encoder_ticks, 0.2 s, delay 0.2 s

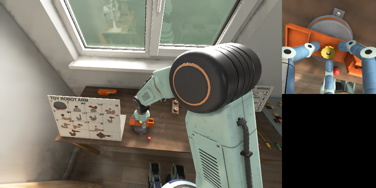R joints -31 27 117 -11 28 143, 342 228 64, 0 0 -100, -22 -98 0, 40, tips 0 -29 147, 24 14 146, -24 14 146. Torso joints 202. Base. Camera 52 215 724, 62 4 -78, 6 -100 0
1693,2359,3376,1918,2362,3680,40,0,-29,147,24,14,146,-24,14,146,202,0,0,2048

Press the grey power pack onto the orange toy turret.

1691,2296,3341,1942,2454,3592,58,0,-37,147,32,19,146,-32,18,146,202,0,0,2048
